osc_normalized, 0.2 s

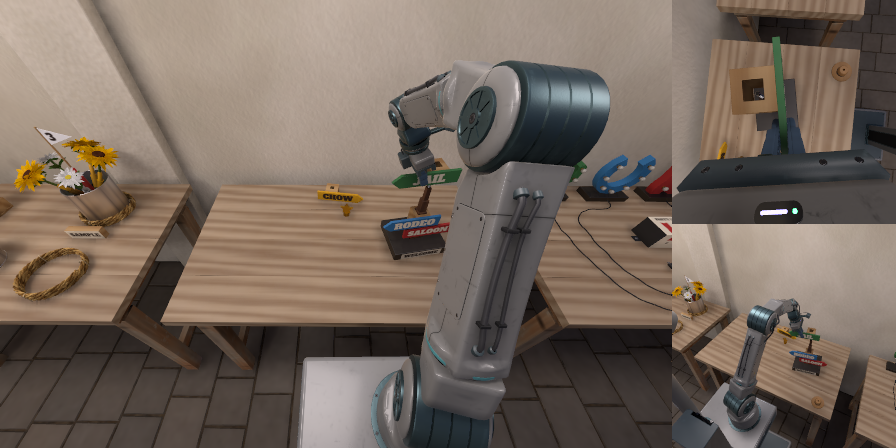R 587 -97 333, 8 -38 -92, -99 -17 -1, 8. Base. Camera 2 150 804, 66 0 -75, -1 -100 0

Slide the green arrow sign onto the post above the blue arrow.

[0.069, -0.031, -0.040, 0.000, 0.000, 0.000, 1.00, 0.000, 0.000, 0.000]
